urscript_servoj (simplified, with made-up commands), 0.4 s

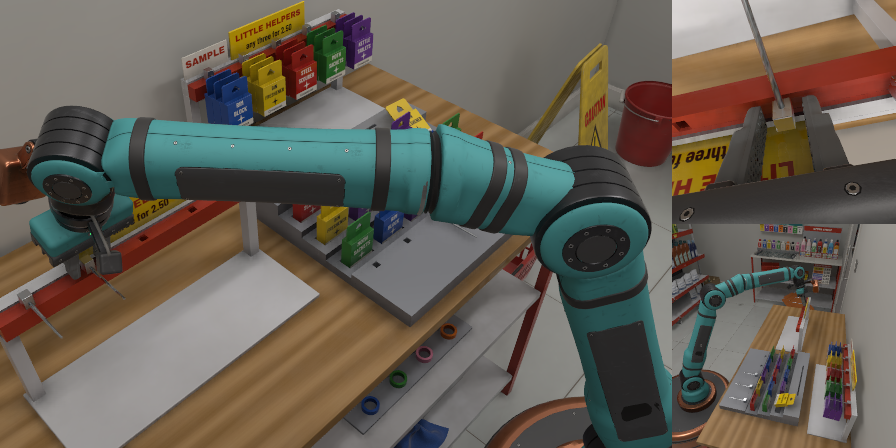R joints -23 19 70 -13 77 44, 851 278 212, 31 -11 -94, 34 94 0, 30. Camera 313 716 854, 28 -68 -68, -91 -40 2
servoj([-0.3981, 0.3235, 1.2223, -0.2317, 1.3484, 0.7648])
rq_move(186)

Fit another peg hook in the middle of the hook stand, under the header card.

servoj([-0.4031, 0.3043, 1.1976, -0.2310, 1.3921, 0.7594])
